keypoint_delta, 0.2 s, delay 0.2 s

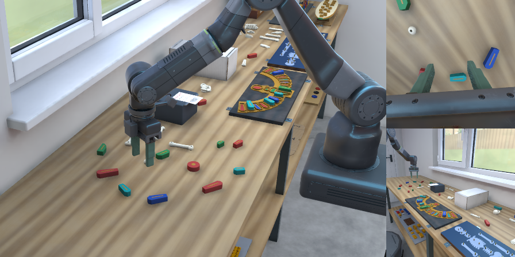R -110 750 1254, 0 100 0, 61 0 -79, 58. Base. Camera 833, 2 47 88, 100 -3 0

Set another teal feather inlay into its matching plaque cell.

R456536448500500499500500498 B500500500
